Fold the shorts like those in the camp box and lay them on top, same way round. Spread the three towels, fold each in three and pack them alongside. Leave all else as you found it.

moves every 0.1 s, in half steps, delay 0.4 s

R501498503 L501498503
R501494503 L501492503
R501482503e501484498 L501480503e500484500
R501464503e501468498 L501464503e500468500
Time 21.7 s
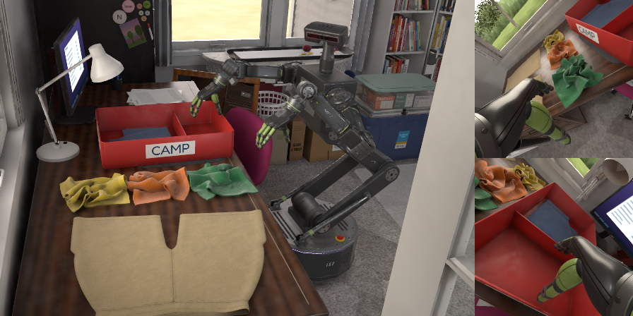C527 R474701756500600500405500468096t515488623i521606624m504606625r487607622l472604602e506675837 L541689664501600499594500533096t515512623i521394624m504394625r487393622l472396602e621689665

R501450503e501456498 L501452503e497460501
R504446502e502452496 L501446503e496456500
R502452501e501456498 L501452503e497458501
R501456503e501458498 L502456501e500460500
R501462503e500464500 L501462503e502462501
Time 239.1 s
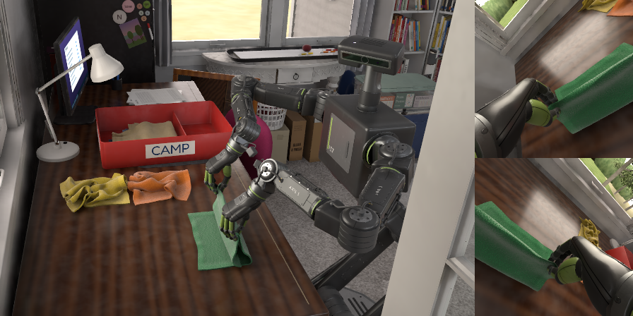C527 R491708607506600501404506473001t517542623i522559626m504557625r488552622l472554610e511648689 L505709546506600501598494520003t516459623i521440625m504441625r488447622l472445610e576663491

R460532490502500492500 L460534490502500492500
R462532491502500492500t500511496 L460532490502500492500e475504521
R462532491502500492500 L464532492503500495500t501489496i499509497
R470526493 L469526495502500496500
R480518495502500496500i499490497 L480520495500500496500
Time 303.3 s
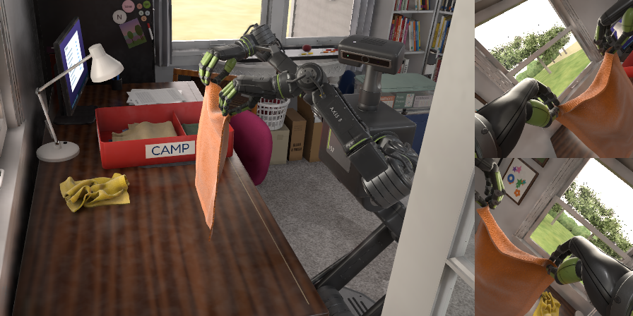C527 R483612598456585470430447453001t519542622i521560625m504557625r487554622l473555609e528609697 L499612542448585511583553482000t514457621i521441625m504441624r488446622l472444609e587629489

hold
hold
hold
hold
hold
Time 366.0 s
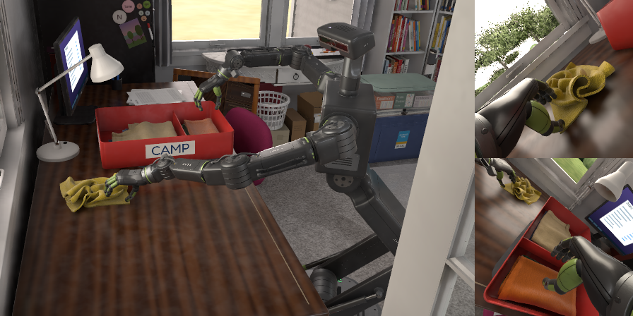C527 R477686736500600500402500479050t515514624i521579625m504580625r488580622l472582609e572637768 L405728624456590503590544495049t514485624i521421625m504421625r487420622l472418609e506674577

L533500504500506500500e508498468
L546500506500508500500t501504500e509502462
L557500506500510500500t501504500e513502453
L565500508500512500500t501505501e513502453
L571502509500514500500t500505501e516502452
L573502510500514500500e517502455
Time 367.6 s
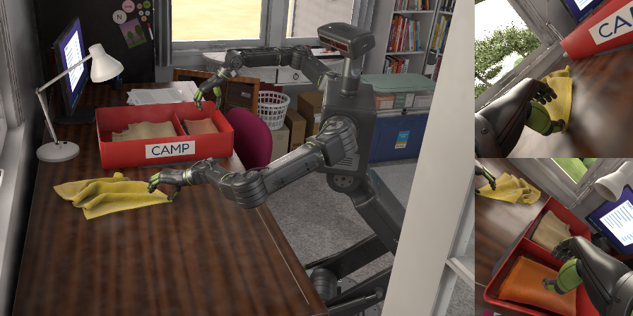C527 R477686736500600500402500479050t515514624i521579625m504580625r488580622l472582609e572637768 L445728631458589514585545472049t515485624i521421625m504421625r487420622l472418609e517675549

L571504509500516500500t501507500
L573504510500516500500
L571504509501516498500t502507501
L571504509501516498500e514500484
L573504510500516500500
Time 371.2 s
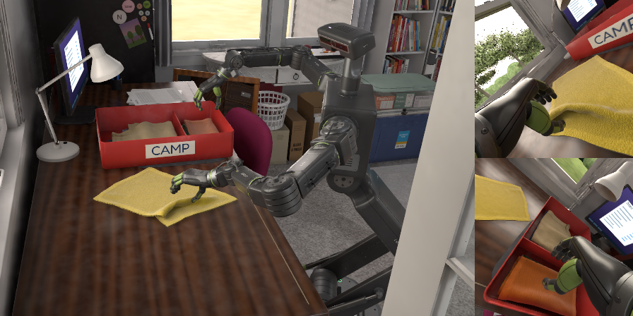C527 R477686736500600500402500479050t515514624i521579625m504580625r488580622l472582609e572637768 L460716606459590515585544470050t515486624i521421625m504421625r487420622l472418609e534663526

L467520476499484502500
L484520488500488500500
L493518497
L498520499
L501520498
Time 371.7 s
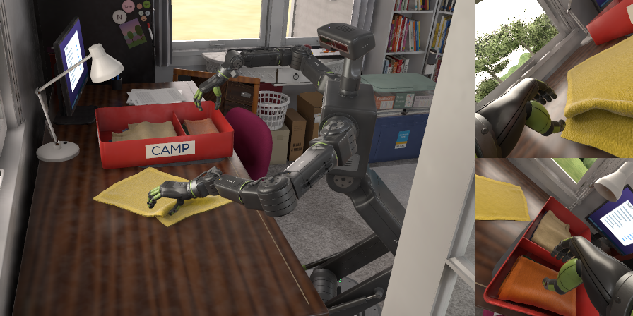C527 R477686736500600500402500479050t515514624i521579625m504580625r488580622l472582609e572637768 L445722595457590508588544484050t515486624i521421625m504421625r487420622l472418609e531665529

L500516500
L500512500
hold
L503504499
R501498498
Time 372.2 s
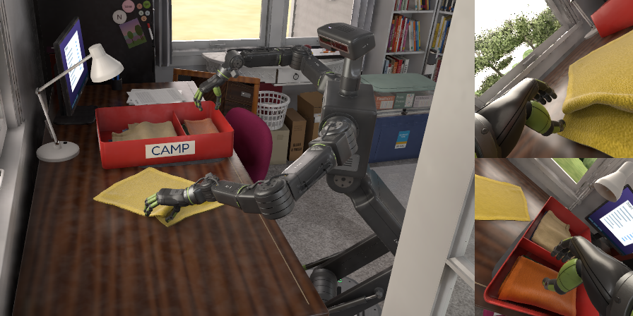C527 R477686736500600500402500479050t515514624i521579625m504580625r488580622l472582609e572637768 L444727594457590507589544486050t515486624i521421625m504421625r487420622l472418609e530668530

Lt500502500
L502502496
L507502490500498500500
L516502481t500503500
L525502470499496502500
L532502460499494502500t499504500
L535502457500494500500t499505500
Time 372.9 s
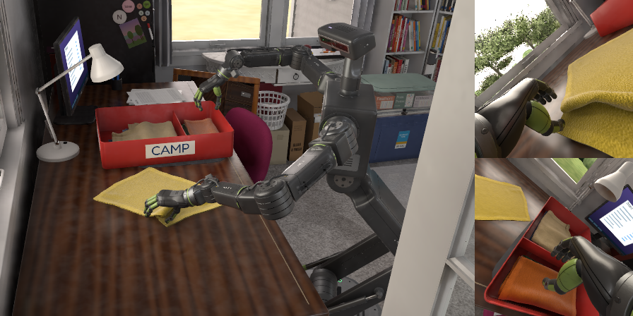C527 R477686736500600500402500479050t515514624i521579625m504580625r488580622l472582609e572637768 L444728594457590507589544486048t515484624i521421625m504421625r487420622l472418609e530668530

L537502458500494500500t498505501
L537502458500494500500t498506501e531484477
L538502460500494500500
L540504461498494499500
L541504464499494497500t498506500
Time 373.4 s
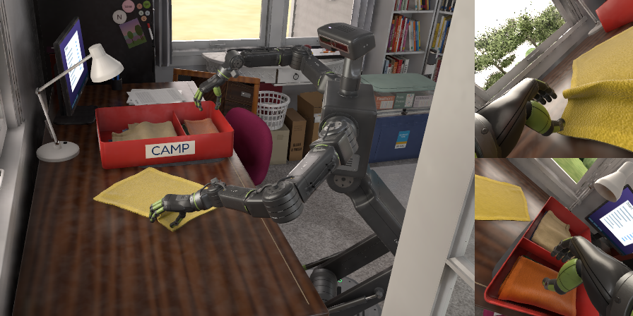C527 R477685736500600500402500479050t515514624i521579625m504580625r488580622l472582609e572637768 L451728586456590505589544490048t516484624i521421625m504421625r487420622l472418609e538667524

L536504470
L528504478500498500500t498507500
Lt498507500
L507504494
hold
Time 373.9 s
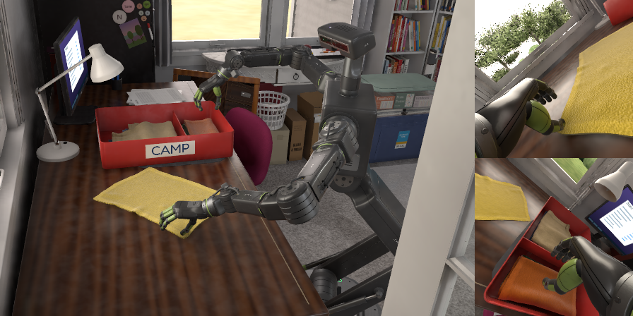C527 R477686736500600500402500479050t515514624i521579625m504580625r488580622l472582609e572637768 L459728577456590503590544494048t516484625i521421625m504421625r487420622l472418609e545663519

Lt498508500
hold
R501496494500502500500 L504496495
R501496487500504500500 L503488497499500497500t498508500
R499496473502506501500 L501474498500502496500
R497496459502512501500 L497462501499504493500
R492498441500518500500 L488454508498510490500t501496500
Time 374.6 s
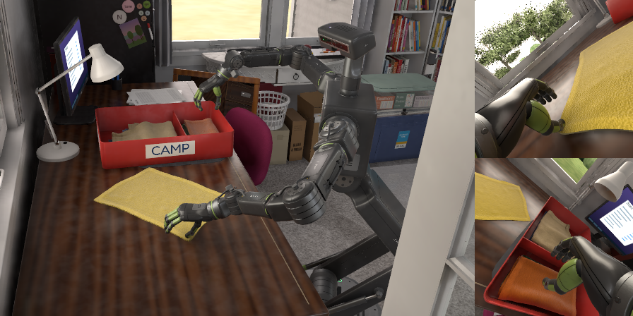C527 R477686736500600500402500479050t515514624i521579625m504580625r488580622l472582609e571637768 L462727574456590503590544495049t515485625i521421625m504421625r487420622l472418609e548662517

R486498425499520502500 L476450518498514486500t501494500
R480500411499522502500e442476460 L462450529497516483500
R476500400500524500500e431474448 L455450536497518483500t501497500
R473500397500524500500e424476436 L450456541497518483500
R472500399499524502500e425480430 L447462544496518485500
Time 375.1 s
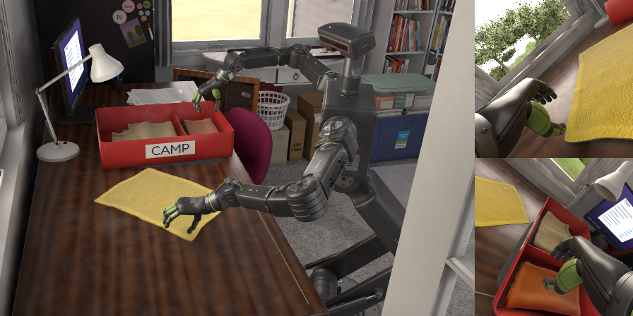C527 R475685725500600500400500490050t515514624i521579625m504580625r488580622l472582609e565634764 L461720575463593503592537490054t514490625i521421625m504421625r487420622l472418609e548658517

R472504403499524502500e428484422 L448472546498518486500
R471508407499524502500 L449478547497518488500
R469516406500524500500 L446484550494518489500e434488556
R466524407499524502500 L442486554494518489500e433484564
R464532415499526502500 L440490558496518489500
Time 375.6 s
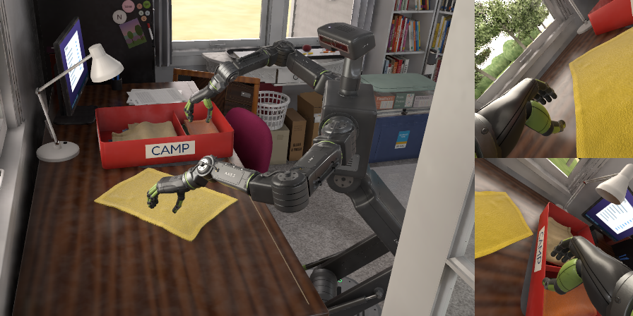C527 R468686701499600501400499510050t515514624i521579625m504580625r488580622l472582609e549629751 L449710584477597505594523476050t515486625i521421625m504421625r487420622l472418609e537656523

R467538429499524502500 L443492557495518491500
R469540448499520502500e464526421 L446494554496516494500
R473548468502518501500 L452502551496514494500
R476556480501514503500 L457514546495512496500
R483564485499512502500 L460524543495512496500
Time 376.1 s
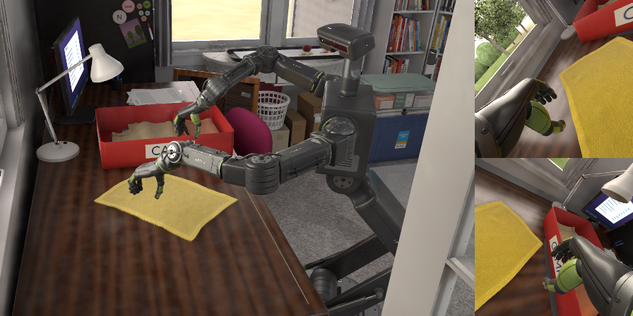C527 R459692676499600501405499532050t515514624i521579625m504580625r488580622l472582609e532630726 L434707597490599505591511459050t515486625i521421625m504421625r487420622l472418609e520653538

R489556490499510502500 L471524533497510497500
R494542495499506502500 L481516522498506499500
R498520499 L491508509
R502504501500502500500 L500500504
hold
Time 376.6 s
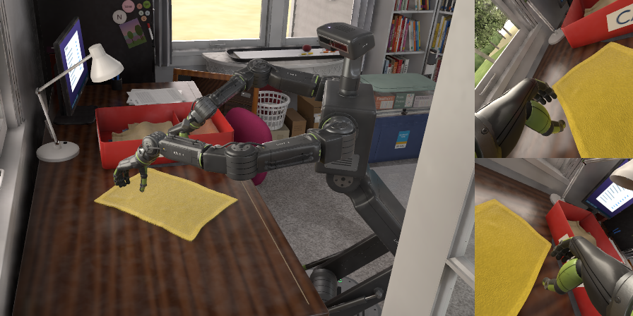C527 R451706666499600501412498547050t515514624i521579625m504580625r488580622l472582609e525640710 L420709610497600502585503447050t515486625i521421625m504421625r487420622l472418609e507655560

hold
hold
hold
R502498505 L503498503
R501498507
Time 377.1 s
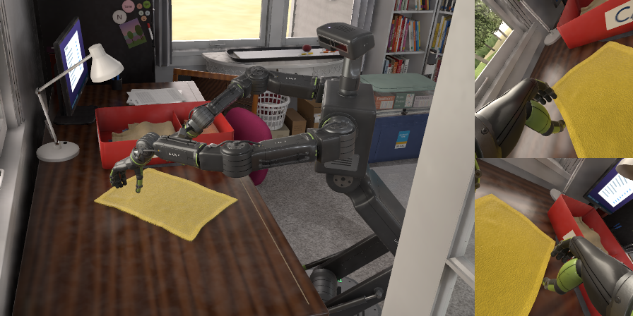C527 R450712665498600501413498550050t515514624i521579625m504580625r488580622l472582609e524644707 L417712613498600501583502445050t515486625i521421625m504421625r487420622l472418609e505657566

L503496503
hold
hold
hold
R501510503 L501510503
R497526503e500514491 L498526504
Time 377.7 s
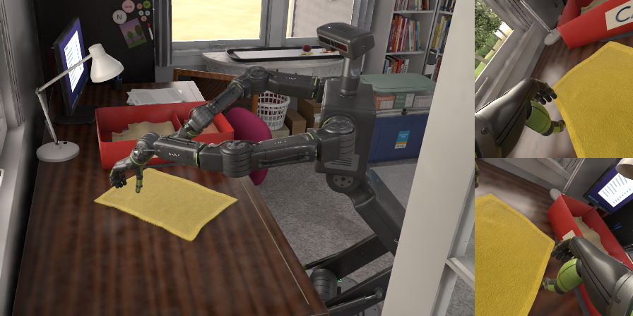C527 R450712666498600501413498550050t515514624i521579625m504580625r488580622l472582609e524644707 L417712614498600501583502445050t515486625i521421625m504421625r487420622l472418609e505657566

R493544506e496528485 L495544506
R491552505e496538485 L491554505
R493548506 L493548506
R494532504e501542494 L496534505
R498514504 L501514503
hold
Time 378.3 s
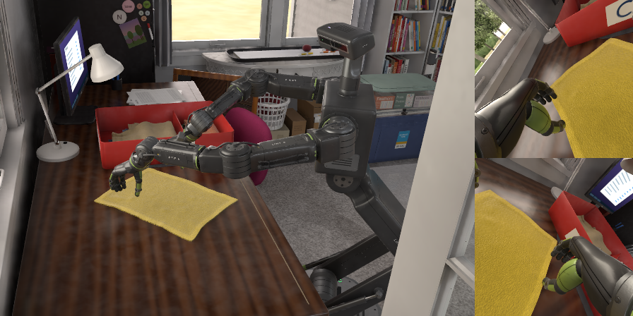C527 R448719667499600501413498550050t515514624i521579625m504580625r488580622l472582609e524649705 L416719614498600501583502445050t515486625i521421625m504421625r487420622l472418609e505662571

hold
hold
hold
hold
R502510501 L504510502
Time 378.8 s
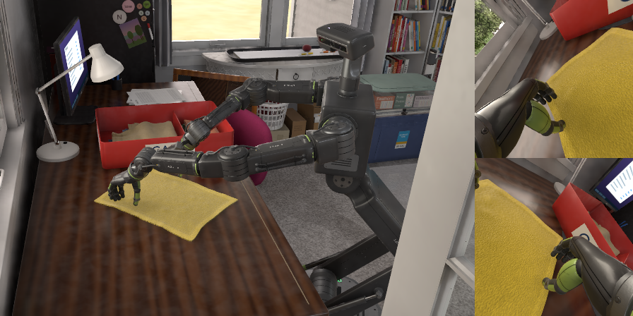C527 R447726667498600501413498550050t515514624i521579625m504580625r488580622l472582609e524655705 L414726615498600501583502445050t515486625i521421625m504421625r487420622l472418609e504665574

R502522501 L504522502
R502528501e502538492 L504528502
R502526501e505542498 L504524502
R504516502e503528497 L504514502
Lt500499500
R504506502m500500501
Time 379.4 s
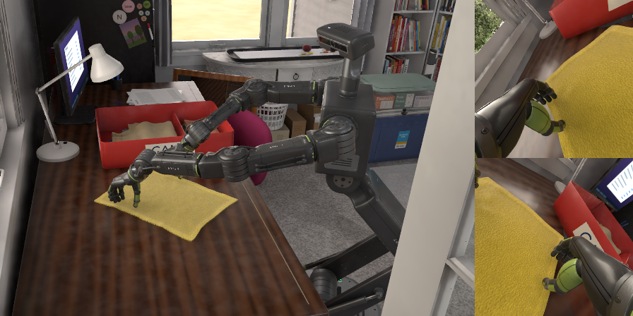C527 R447729668498600501413498550050t515514624i521579625m504580625r488580622l472582609e524658704 L414729615498600501583502445050t515486625i521421625m504421625r487420622l472418609e505667577

hold
Rt499505500i500495500m500496500r500495500l500496500 Lt500495500i500505500m500505500r500505500l500504500
Rm500495500
Rl500496500 Ll500504500
Rt500506500m500499500r500496500l501495500 Lt501497500i500501500m501500500r500505500l500506500
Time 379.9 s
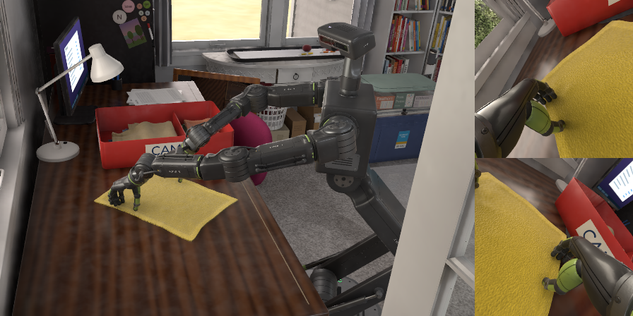C527 R447731667498600501413498550050t516514624i521579625m504580625r488580622l472582609e524661704 L414731615498600501583502445050t515486624i521421625m504421625r487420622l472418609e505668578

Rt501512499i500495500m500498500r500496500 Lt501491499i500503500m500501500r500505500l500506500
Rt501517497i499493499m500497499l500496500 Lt501485498i500507499m500503500
Rt501516497i499492499m500496499r500497500l500497500 Lt501483497i500508499m500504499
Rt501512498i500493499m500494500r500496500l500496500 Lt501485497i500508498m500505499r500503500l501503500
Ri500494499m500495500r500496500l500496500 Lt501490498i500507499m500505499r500505500l501504500
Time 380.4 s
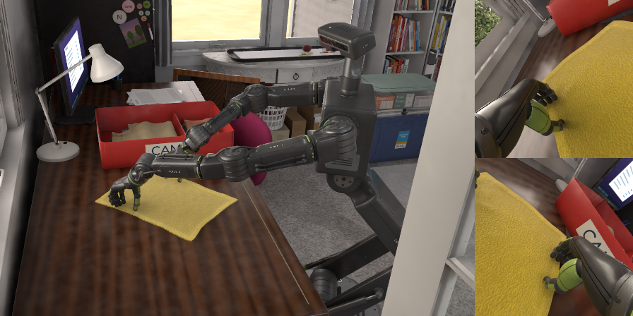C527 R447731667498600501413498550043t515518624i521575625m504576625r488574622l472576609e524662704 L414731615498600501583502445045t515485625i521425625m504425625r487427622l472425609e505668579

Rt500505499i500495499m500495500r500496500l500496500 Lt501493499m500505500l500505500
Ri500495500m500496500r500496500l500496500 Li499504500m500504500r500504500l500504500
Rt499499500i500498500r500496500l500496500 Lt500497500i499504500m500504501r500504500l500504500
Rt500499501i500498500l500496500 Lm500503500r500504500l500504500
Rt500504500i500496500m500497500r500497500 Lt500496499i500505499m500504500r500504500l500504500
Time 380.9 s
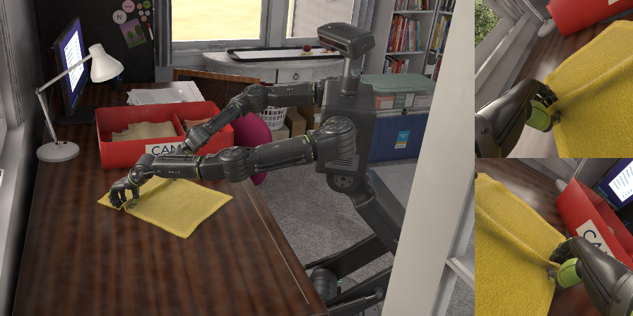C527 R447732668498600501413497550016t516536622i521566624m504569624r488568622l472570609e524662704 L414732615498600501583503445018t516466621i521435624m504431624r487433622l473430609e505668578

Rt500505499i500496499l500498500 Lt500495499i500505499m500504500r500503500l500503500
Rt500506498i500496499m500497500r500498500l500498500 Lr500503500l500503500
Rt500505499i500496499m500497500r500497500l500497500 Lt500495499i500504499m500503500
Li500505499r500502500l500502500
Ri500496499 Lt501495499m500502500r500502500l500502500
